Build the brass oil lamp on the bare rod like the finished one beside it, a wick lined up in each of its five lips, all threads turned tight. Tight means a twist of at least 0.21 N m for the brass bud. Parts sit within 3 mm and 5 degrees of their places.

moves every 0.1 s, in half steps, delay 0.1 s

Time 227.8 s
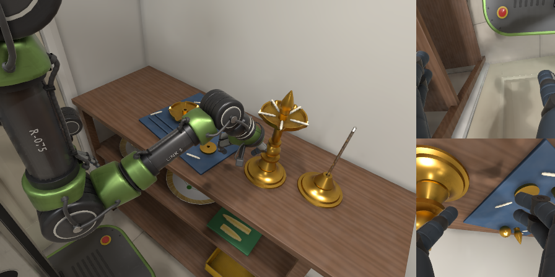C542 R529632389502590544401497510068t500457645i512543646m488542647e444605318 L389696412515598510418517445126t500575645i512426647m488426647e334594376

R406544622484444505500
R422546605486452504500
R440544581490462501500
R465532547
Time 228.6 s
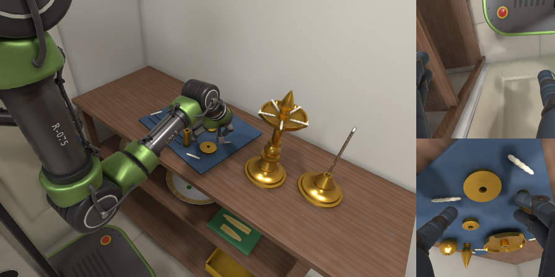C542 R510642412486594531403495475068t500457645i512543646m488542647e449606323 L389696412515598509418517445126t500575645i512426647m488426647e334594376

hold
hold
R501500498
R504500497
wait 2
R500500500
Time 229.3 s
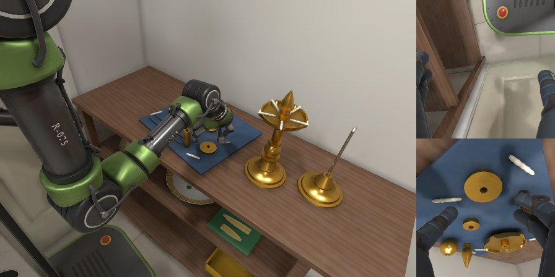C542 R511642412486594532403494475068t500457645i512543646m488542647e449606323 L389696412515598509418517445126t500575645i512426647m488426647e334594376

hold
hold
R498516499
R497532501
R497546501
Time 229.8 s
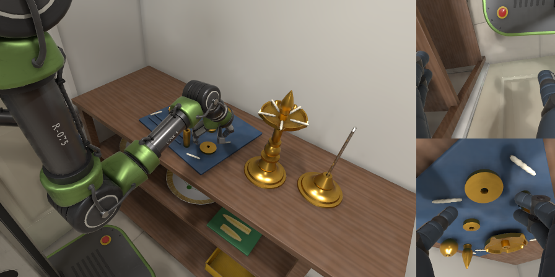C542 R511644412486594531403494475068t500457645i512543646m488542647e449606323 L389696412515598509418517445126t500575645i512426647m488426647e334594376

R499550502
R500544500
R499536497
R499522497
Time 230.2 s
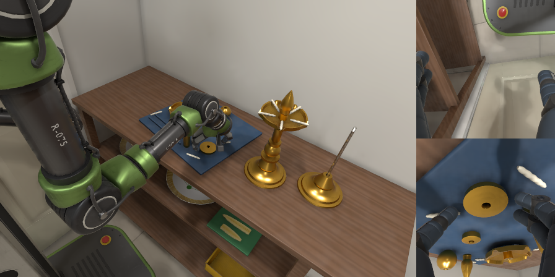C542 R511652412486594531403494475068t500457645i512543646m488542647e449606322 L389696412515598509418517445126t500575645i512426647m488426647e334594376

hold
hold
R498502499500498500500
hold
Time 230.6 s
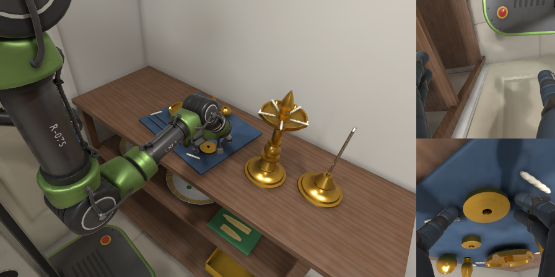C542 R511653412487594532403495475068t500457645i512543646m488542647e449606322 L389696412515598509418517445126t500575645i512426647m488426647e334594376

Rt500499500
R498502499
Rt500508500i500491500m500492500
R498504499t500512500i500488500m500488500
Rt500512500i500488500m500488500
